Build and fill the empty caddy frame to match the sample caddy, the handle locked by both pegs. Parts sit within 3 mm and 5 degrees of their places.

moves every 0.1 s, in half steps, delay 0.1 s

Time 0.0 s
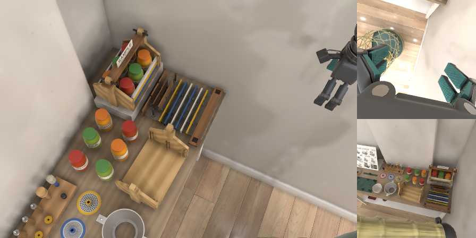C565 R609694366500600500547500588112e601556276

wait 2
R496498504500502500500
R491496511500504500500
R486496518500506498500e493502511
R478496524502510498500e492502515
R473494531502514498500e486502518
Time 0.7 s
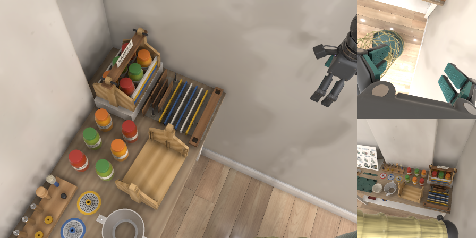C565 R606693369501600500551500586112e599556279

R468490536502516498500e482504522
R460492540502518498500e481506526
R453492547502520496500e477508531
R447492552504522496500e475508535
R439494553504524498500e474510537
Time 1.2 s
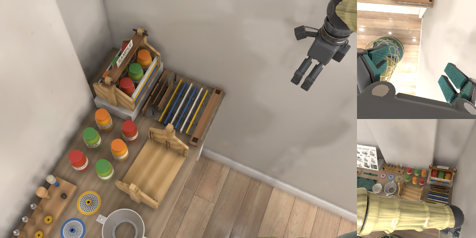C565 R596691380504600501564497577112e594558284

R431494553504526500500e472512539
R425496554504528500500e470514541
R419498555504530500500e470516543
R413502553504532500500e471518545
R407504552504532502500e469520547
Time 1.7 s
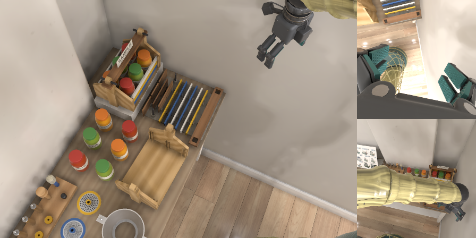C565 R576690395507600502582493556112e585562295

R404506548504532502500e469522547
R402508546504534502500e469524547
R398510543504534504500e469524547
R397512539504534504500e471526547
R399514535502534504500e473528547
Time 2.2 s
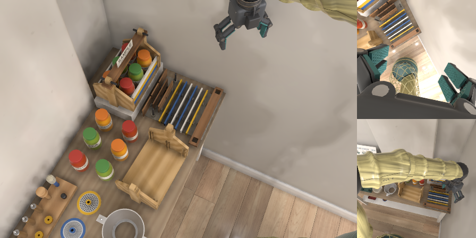C565 R549693407508600503596492527112e575568307

R403514530503534506500e473528545
R404516526503534506500e474526543
R406516522503532506500e476528541
R411516517501532506500e478528539
R419514514501530506500e480528536
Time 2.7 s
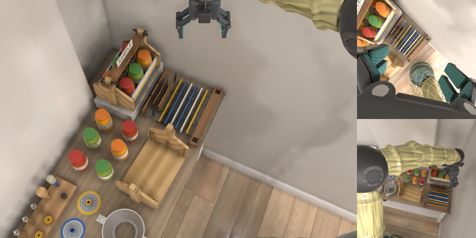C565 R523697415506600502600494495112e566577319

R425514514501528506500e483526534
R431512511501526506500e485526532
R439510508501524506500e487522528
R446510506498522504500e489520525
R452508505498520504500e490518523
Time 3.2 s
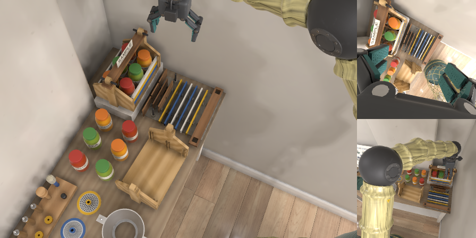C565 R504701418502600501595498470112e560584328

R460508504500516504500e492516519
R470506503500512504500e495510513
R478504500500510502500e495508511
R486502499500506502500e497506508
hold
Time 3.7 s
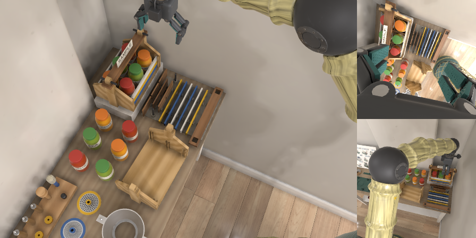C565 R495702419501600500590499457112e558589332

hold
hold
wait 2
R500498498
hold
hold
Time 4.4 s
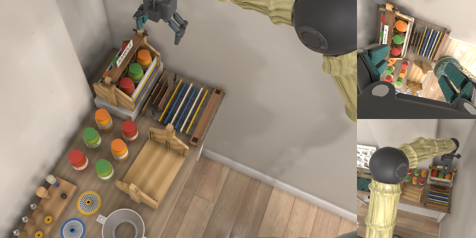C565 R494702419500600500590500457112e558589333

hold
R490530505500500500460
R481564510500500500460
R477590510498500500460
R479602510498502500460
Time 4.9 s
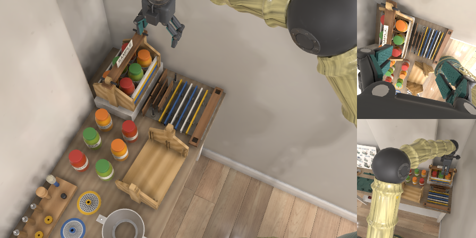C565 R493709420500600500590500457091e555593335

R487604507500502500460
R490602505502500500460
R492604503502500502479
R494608501500500502500
R496606502
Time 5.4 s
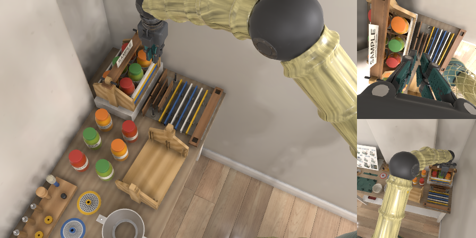C565 R489737422501600500590499457010e546608344

R496606502
R498604500
R500604498500500500500
R500602498
R500596500
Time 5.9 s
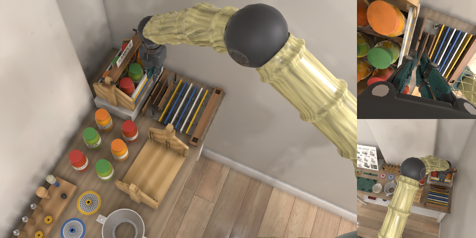C565 R488766422501600499590499457011e539626352

R500574500
R500548498
R500528498
R502516498
R500506498
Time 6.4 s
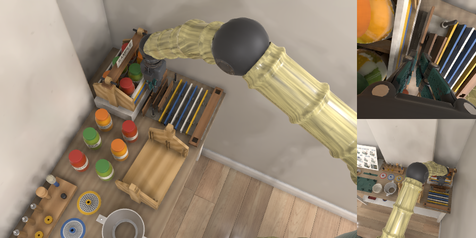C565 R488785422501600499590499457011e536639356

hold
hold
R500498500
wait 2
R502508500
R504516500
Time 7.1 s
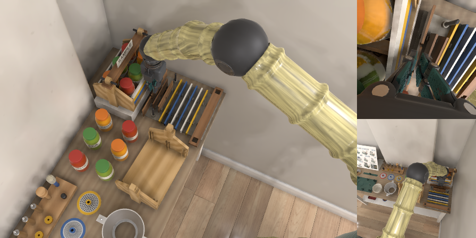C565 R488785422500600499590499457011e536640356

R504522500
R502526500502500500500
R500524500
R498514500
R500506498
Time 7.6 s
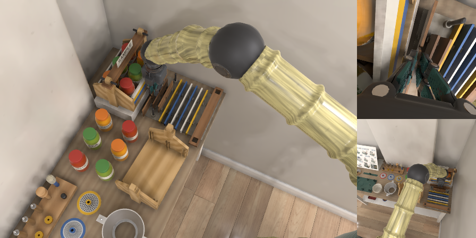C565 R488791422501600500590499457011e535644357

hold
hold
hold
R500500500500500500489
hold
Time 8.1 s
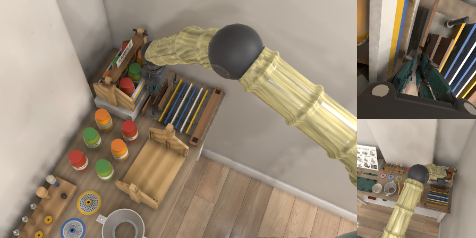C565 R488792422501600500590499457011e535644357

hold
hold
R500494498
R500470498
R501442492
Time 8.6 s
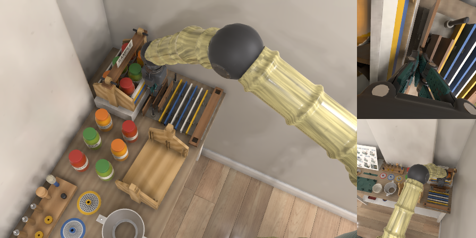C565 R488790422500600500590500457004e535643357

R500426466
R500424440
R498430424
R497436416500502498500
R499442414498504498500
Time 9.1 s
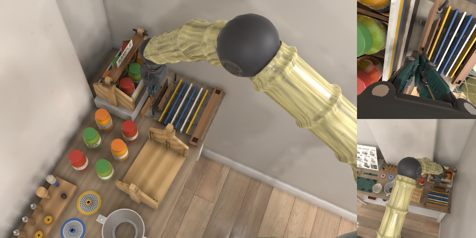C565 R488773409500600501590500456004e536627347

R499444412
R499448410498502500500
R498448406
R500450405500502498500
R498452408500504498500
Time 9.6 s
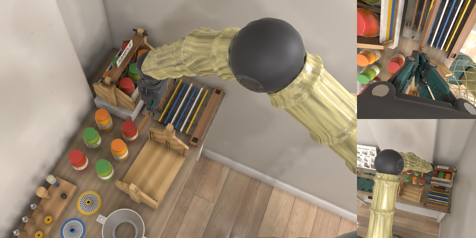C565 R488758385500600500589501454004e538609329

R498454406
R498456406498502498500
R498458404498502498500
R498462404e524458443
R498470404498502500500e531458467
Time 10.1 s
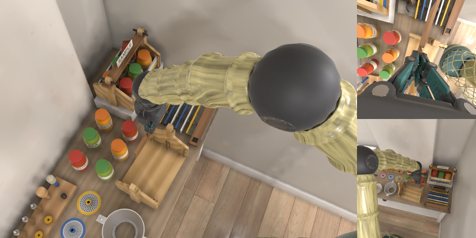C565 R488746359500600501588500452004e541596306

R499480412498502500500e527466473
R500496438e512484481
R498512462e502498502
R498518482e500502518
R500516496e500504522
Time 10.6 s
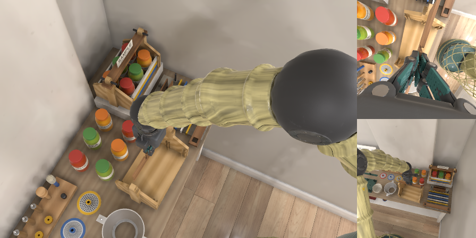C565 R488744342501600500587499451004e545590300

Re502502516
hold
R500500498
hold
hold
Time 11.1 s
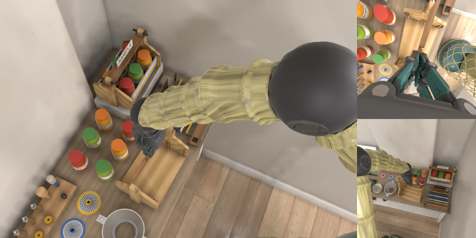C565 R488746342500600500587499451004e545590303

hold
hold
R500498500
R500500502
hold
hold
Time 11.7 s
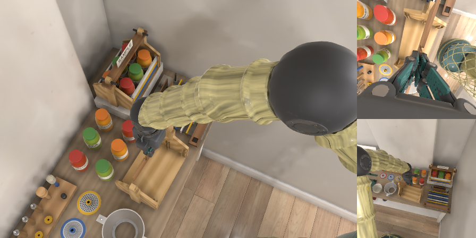C565 R488746342500600500587499451004e545590303

hold
R502504498
R504512498
R502524498
R500534500
R500550500
